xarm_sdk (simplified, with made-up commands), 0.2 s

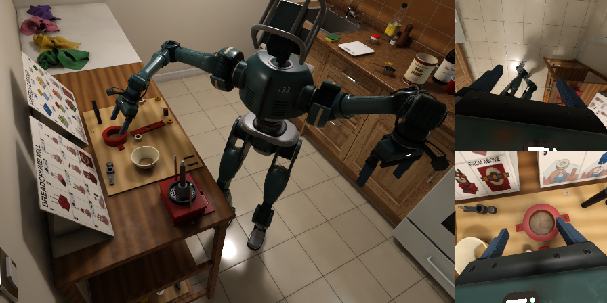R 393 -540 109, 46 -25 -85, -47 -88 0, 96. L 438 431 433, 0 1 -100, 72 -69 0, 110. Base. Camera 1095 266 989, -66 -27 -71, -47 88 10
right.set_servo_cartesian([393.1, -539.6, 108.6, 179.9, -31.5, -28.3])
right.set_gripper_position(742)
left.set_servo_cartesian([437.9, 431.5, 433.3, -179.8, -0.2, 46.3])
left.set_gripper_position(850)
base.move(0.0, 0.0, 0.0)

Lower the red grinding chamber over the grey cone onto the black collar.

right.set_servo_cartesian([386.3, -563.7, 80.7, 179.9, -31.5, -28.3])
right.set_gripper_position(850)
left.set_servo_cartesian([437.9, 432.0, 432.8, -179.8, -0.3, 46.3])
